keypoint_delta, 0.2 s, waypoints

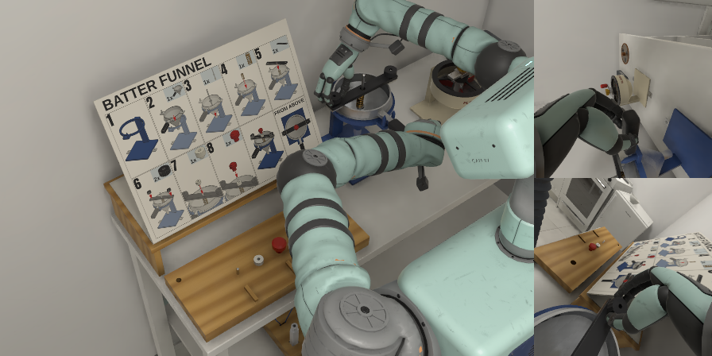R 128 1009 1107, 0 100 0, -81 0 -58, 22, tips 13 21 104, 20 55 105, 5 56 105. L 278 1044 1023, -40 71 58, -82 0 -57, 18, tips 12 -24 104, 17 -54 105, 3 -55 104. Base. Camera 1230, -1 75 66, 100 1 0

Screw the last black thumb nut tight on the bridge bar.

R500500500491500481509500518t500508498i500496499m500496499 L500499500512501508488501491t501476491i500517493m501509496 B500500500
